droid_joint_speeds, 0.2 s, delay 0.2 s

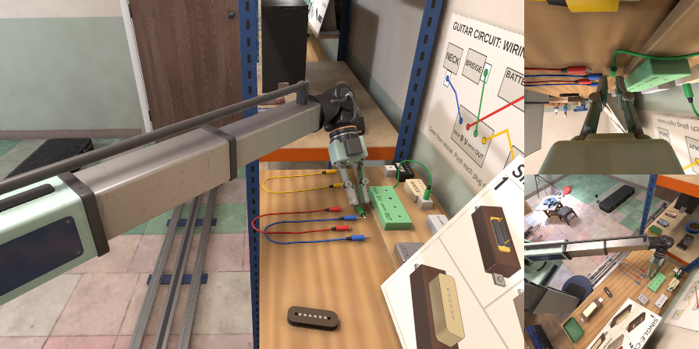R joints 65 88 215 230 -38 -109 -61, 282 -804 36, -67 7 -74, -15 -99 5, 14. Torso joints 642. Base. Camera -258 -369 510, 79 -30 -53, -36 -93 -1

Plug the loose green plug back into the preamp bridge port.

[0.00, 0.00, -0.001, 0.000, 0.00, 0.01, -0.01, 0.81, 0.000, 0.000, 0.000, 0.00]
